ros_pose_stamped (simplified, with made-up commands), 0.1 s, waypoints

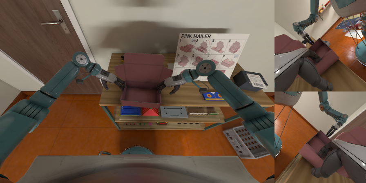R 463 -166 841, 2 10 -99, 9 99 10, 49, tips 15 15 124, 21 79 125, 5 79 124. L 491 138 839, 0 -11 -99, 9 99 -11, 84, tips 15 2 124, 21 -96 125, 5 -97 124. Base. Head 0 56. Camera 156 1 1301, 56 0 -83, 0 -100 0
right_pose: {position: {x: 0.4627, y: -0.1656, z: 0.8409}, orientation: {x: 0.047, y: 0.997, z: 0.052, w: 0.008}}
right_gripper: {position: 0.0492}
right_thumb: {thumb_x: 0.0152, thumb_y: 0.0147, thumb_z: 0.1239}
right_index: {index_x: 0.0212, index_y: 0.0791, index_z: 0.1250}
right_middle: {middle_x: 0.0046, middle_y: 0.0788, middle_z: 0.1237}
left_pose: {position: {x: 0.4908, y: 0.1377, z: 0.8391}, orientation: {x: 0.047, y: 0.997, z: -0.056, w: 0.001}}
left_gripper: {position: 0.0837}
left_thumb: {thumb_x: 0.0152, thumb_y: 0.0022, thumb_z: 0.1243}
left_index: {index_x: 0.0211, index_y: -0.0960, index_z: 0.1251}
left_middle: {middle_x: 0.0045, middle_y: -0.0969, middle_z: 0.1239}
base: {forward: 0.0000, left: 0.0000, turn_left: 0.000}
head: {pan: 0.001, tilt: 0.979}

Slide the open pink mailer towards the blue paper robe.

right_pose: {position: {x: 0.4625, y: -0.1671, z: 0.8231}, orientation: {x: 0.047, y: 0.998, z: 0.039, w: 0.004}}
right_gripper: {position: 0.0497}
right_thumb: {thumb_x: 0.0153, thumb_y: 0.0148, thumb_z: 0.1240}
right_index: {index_x: 0.0218, index_y: 0.0793, index_z: 0.1258}
right_middle: {middle_x: 0.0036, middle_y: 0.0798, middle_z: 0.1257}
left_pose: {position: {x: 0.4907, y: 0.1379, z: 0.8216}, orientation: {x: 0.047, y: 0.998, z: -0.043, w: -0.005}}
left_gripper: {position: 0.0834}
left_thumb: {thumb_x: 0.0153, thumb_y: 0.0025, thumb_z: 0.1243}
left_index: {index_x: 0.0211, index_y: -0.0964, index_z: 0.1259}
left_middle: {middle_x: 0.0042, middle_y: -0.0963, middle_z: 0.1256}
base: {forward: 0.0004, left: 0.0005, turn_left: -0.001}
head: {pan: 0.002, tilt: 0.977}
